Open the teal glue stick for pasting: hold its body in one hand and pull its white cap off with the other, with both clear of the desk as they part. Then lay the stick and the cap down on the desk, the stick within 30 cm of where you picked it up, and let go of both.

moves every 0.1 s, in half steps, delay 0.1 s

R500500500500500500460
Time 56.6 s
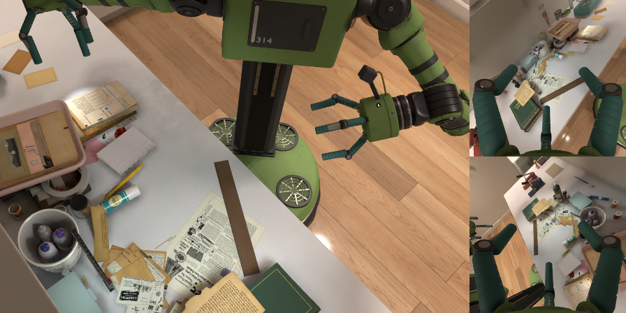C559 R439655392537556426412496453102e414684469 L551681373406534492491499600102e644710410

R503514495505508498460
R508536488516520494460
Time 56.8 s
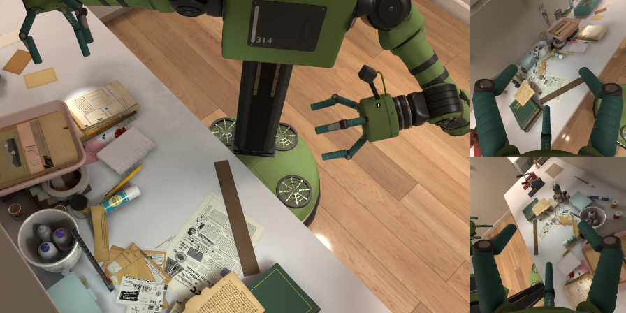C559 R439655392537556426412496453102e414684469 L551681373406534492491499600102e644710410

R513564477525536489500
R515580472531546486500
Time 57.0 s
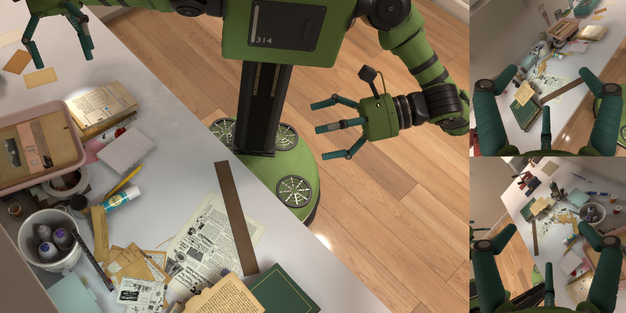C559 R440661390531561427407502463102e414684470 L551681374406534492491499600102e644710410

R518592466534554485500
R517594464533558486500
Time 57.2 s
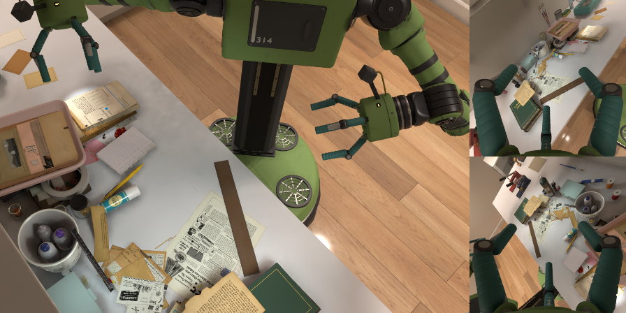C559 R442669387522567429403510479091e414684470 L551681373406534492491499600102e644710410

R518594462530560487462
R518592460527562488500
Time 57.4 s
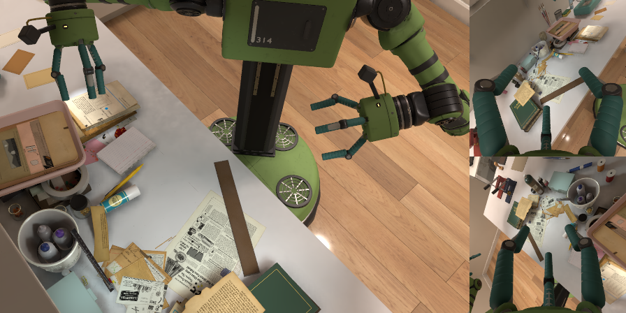C559 R443675385514572432401514494062e414683470 L551681374406534492491499600102e644710410

R523592460523562489500
R527594460520564490500
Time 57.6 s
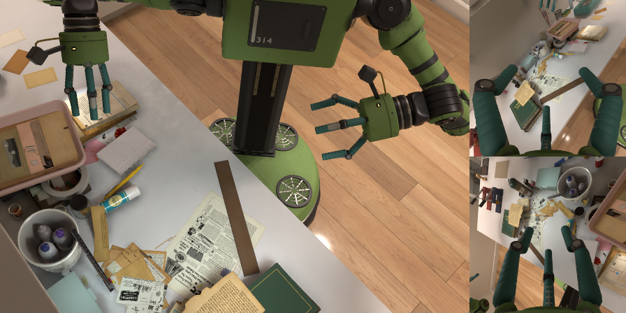C559 R445684381504577436403518515053e413680468 L551681374406534492491499600102e644710410

R531594461518566491500
R533594462517566492500
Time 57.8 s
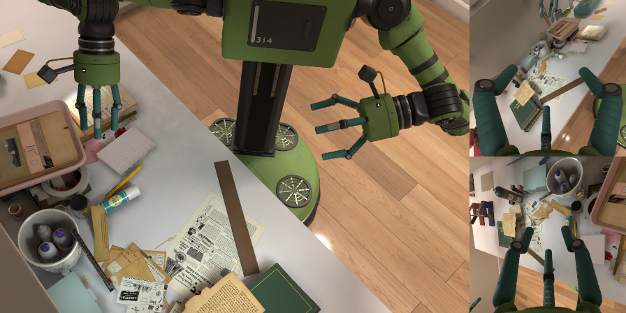C559 R448695376492582443410519540053e412672461 L551681374406534492491499600102e644710410

R535594468513568495500
R535594472510568498500e525410379
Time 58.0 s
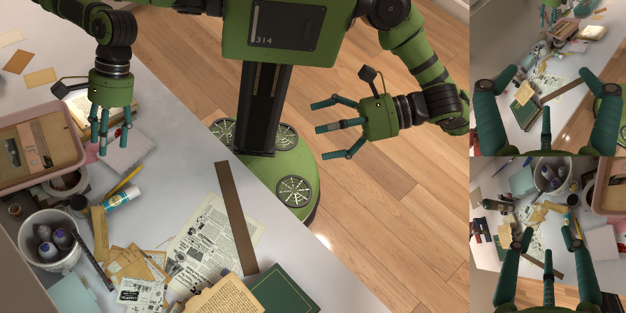C559 R450701374485584448418519554053e412668456 L551681374406534492491499600102e644710410

R531596481507568499500e543408372
R526596488504568502500e561410367
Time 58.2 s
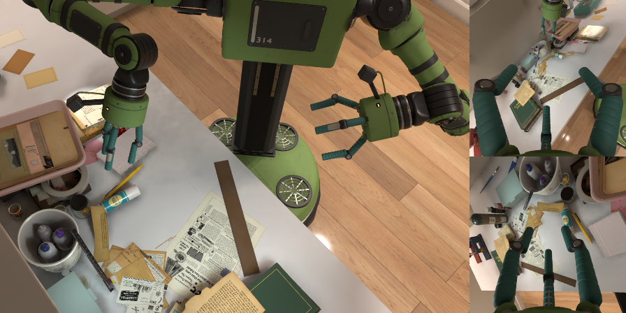C559 R453710371475586455431517571053e414661446 L551681373406534492491499600102e644710410

R517594497501568503500e575424372
R510590502497566505500e576460379
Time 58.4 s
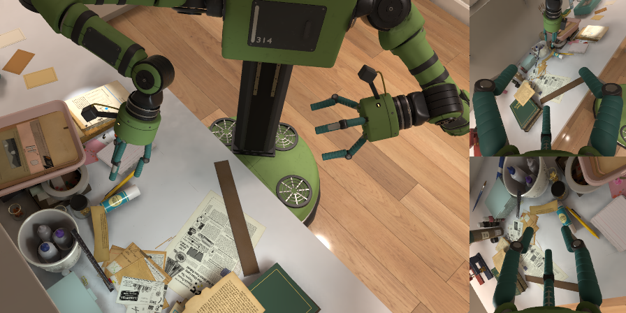C559 R455719370465586462448516584053e418652433 L551681373406534492491499600102e644710410

R501580507496560505500e562494403
R494570508496550505500e544518428
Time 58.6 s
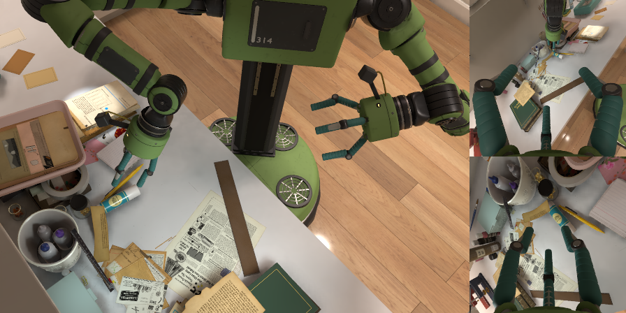C559 R456727371456585470466515593053e426647422 L551681373406534492491499600102e644710410

R491548509497534503500e529520456
Re510514483
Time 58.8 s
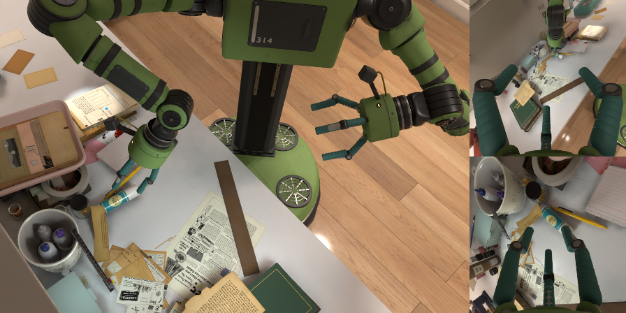C559 R456733371451584476480516597053e430648414 L551681373406534492491499600102e644710411

hold
R500498500500500500500
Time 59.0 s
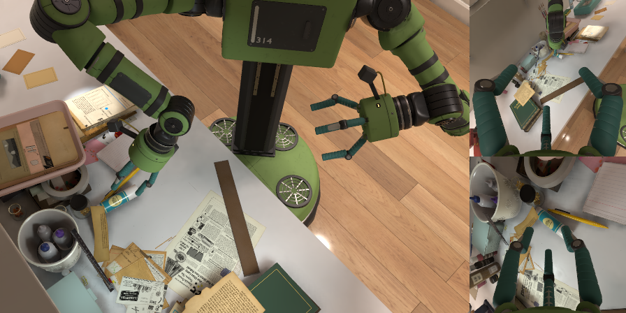C559 R455735372449583478484516597053e432650412 L551681373406534492491499600102e644710410

R500500500
hold
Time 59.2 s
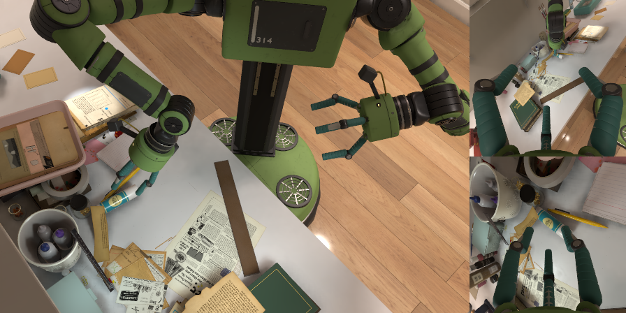C559 R455735372449583478484516597053e432650412 L551681374406534492491499600102e644710410

R495510497
R483526494
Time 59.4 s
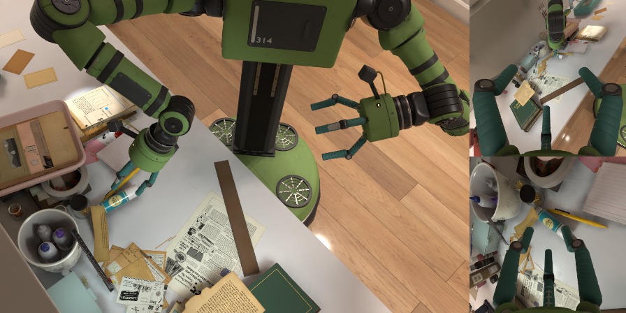C559 R455735372449583478484516597053e432650412 L551681373406534492491499600102e644710410

R473542492
R467550489
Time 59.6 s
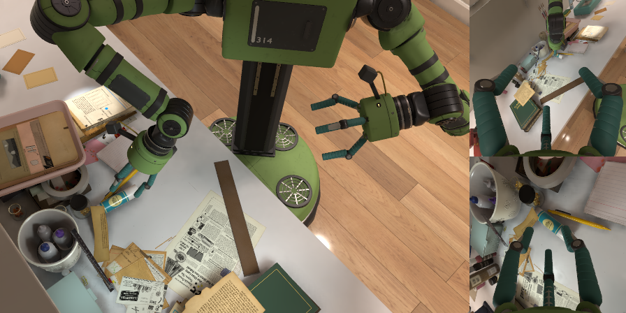C559 R453737371449583478484516597053e431651412 L551681374406534492491499600102e644710410

R469550490e501510494
R472544489e507504490
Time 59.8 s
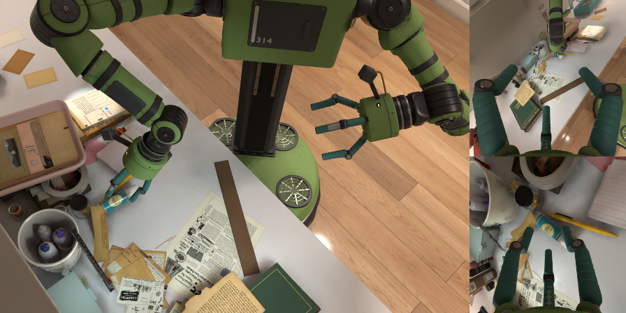C559 R450743370449583478484516597053e431654411 L551681373406534492491499600102e644710410

R478536490e507502490
R482528492e503508495
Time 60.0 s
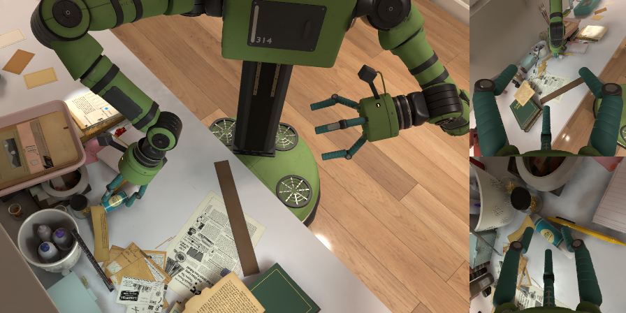C559 R448746369449583478484516597053e431653411 L551681373406534492491499600102e644710410

R487520494e502506496
hold
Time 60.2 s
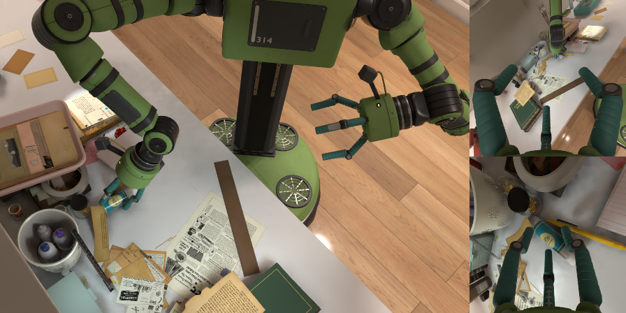C559 R446749369449583478484516597053e432654410 L551681373406534492491499600102e644710411

hold
hold
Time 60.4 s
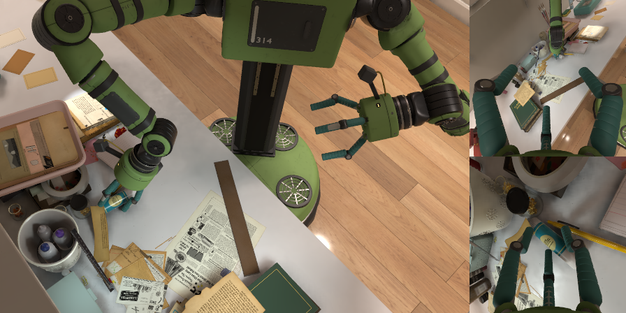C559 R446749368449583478484516597053e432655410 L551681373406534492491499600102e644710410

R502500501500500500460 L500500500500500500460
R500500500500500500460 L500500500500500500460
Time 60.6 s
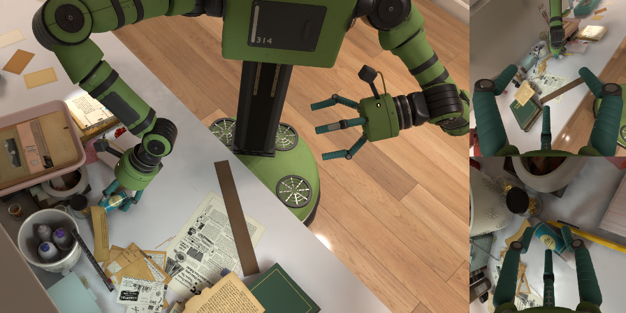C559 R446749368449583478484516597053e432655410 L551681373406534492491499600102e644710410

R500500500500500500460 L500500500500500500460
R500500500500500500466 L500500500500500500466
